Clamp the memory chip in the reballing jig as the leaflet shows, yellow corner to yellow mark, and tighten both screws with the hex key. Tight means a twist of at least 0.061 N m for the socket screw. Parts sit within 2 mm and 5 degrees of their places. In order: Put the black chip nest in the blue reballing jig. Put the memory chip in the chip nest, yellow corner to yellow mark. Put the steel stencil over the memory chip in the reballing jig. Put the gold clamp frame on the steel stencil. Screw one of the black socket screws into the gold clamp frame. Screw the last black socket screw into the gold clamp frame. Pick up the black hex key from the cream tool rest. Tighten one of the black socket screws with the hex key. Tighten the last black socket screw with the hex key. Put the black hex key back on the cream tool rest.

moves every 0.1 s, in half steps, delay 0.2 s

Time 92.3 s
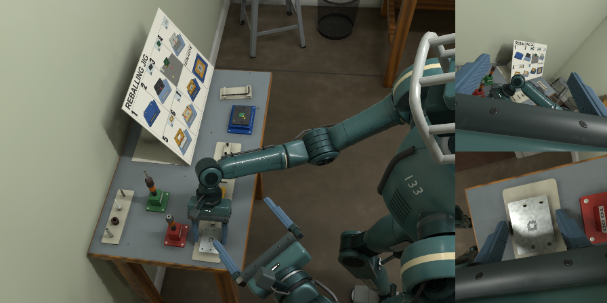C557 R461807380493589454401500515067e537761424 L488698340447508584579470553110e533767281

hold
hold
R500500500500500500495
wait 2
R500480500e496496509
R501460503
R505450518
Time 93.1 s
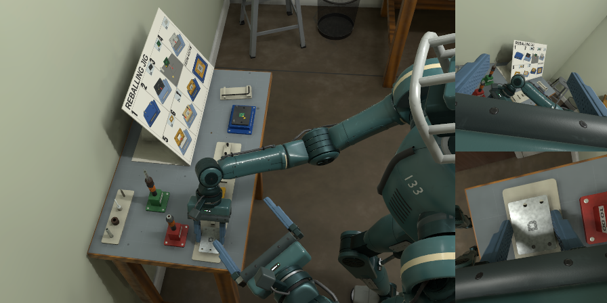C557 R461807380493589454401500515055e537761424 L488698340447508584579470553110e533767281

R510452538
R516470572
R522492600
R525502612
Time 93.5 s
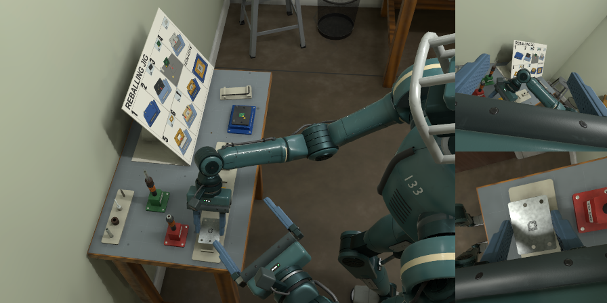C557 R462797384493589454401499515055e537761428 L488698340447508584580470553110e533767281

R527500613
R526500615
R526502615500502500500
R525500612
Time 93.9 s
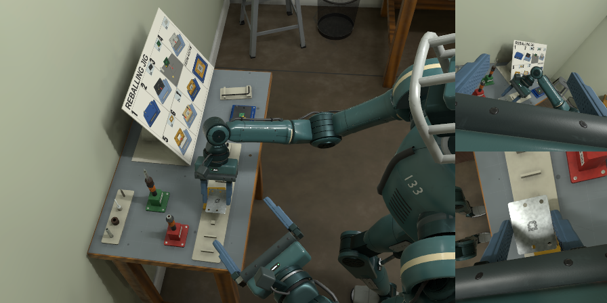C557 R467796408493588454401500515055e543766442 L488698340447508584580470553110e533767281

R525500612e525492563
R524500611
R525500612
R526502615
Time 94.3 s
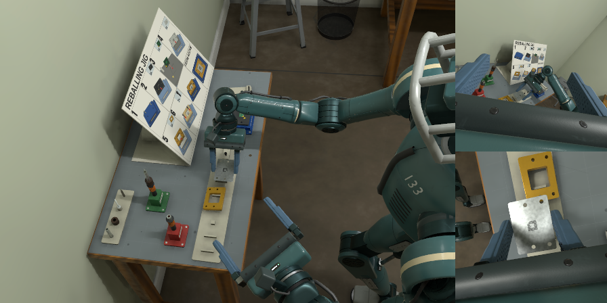C557 R473796433492588454401500516055e549766455 L488698340447508584580470553110e533767281

R526502615
R526500615
R524498613
R525500609
